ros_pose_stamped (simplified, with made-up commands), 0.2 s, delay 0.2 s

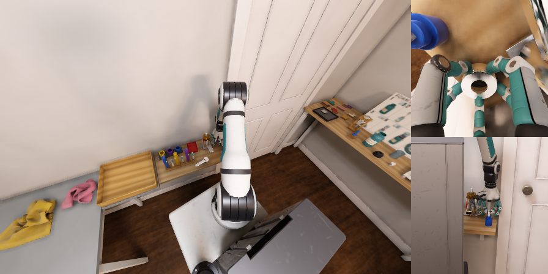R 517 -292 20, 0 0 -100, 98 -18 0, 51, tips 0 -34 145, 31 -10 145, 19 27 146, -20 27 145, -33 -10 145. Camera 7 145 900, 53 -33 -78, -53 -85 0
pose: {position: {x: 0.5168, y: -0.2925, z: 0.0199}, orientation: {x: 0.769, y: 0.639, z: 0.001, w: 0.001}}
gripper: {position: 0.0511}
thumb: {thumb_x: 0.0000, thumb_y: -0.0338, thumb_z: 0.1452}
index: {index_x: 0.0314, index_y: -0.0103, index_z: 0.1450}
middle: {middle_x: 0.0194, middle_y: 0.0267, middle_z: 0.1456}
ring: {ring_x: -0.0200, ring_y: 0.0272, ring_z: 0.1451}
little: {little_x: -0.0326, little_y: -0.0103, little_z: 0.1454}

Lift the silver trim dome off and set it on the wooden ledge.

pose: {position: {x: 0.5169, y: -0.2921, z: 0.0184}, orientation: {x: 0.769, y: 0.639, z: 0.002, w: 0.000}}
gripper: {position: 0.0536}
thumb: {thumb_x: 0.0000, thumb_y: -0.0356, thumb_z: 0.1447}
index: {index_x: 0.0327, index_y: -0.0108, index_z: 0.1446}
middle: {middle_x: 0.0194, middle_y: 0.0277, middle_z: 0.1456}
ring: {ring_x: -0.0210, ring_y: 0.0285, ring_z: 0.1449}
little: {little_x: -0.0336, little_y: -0.0104, little_z: 0.1454}
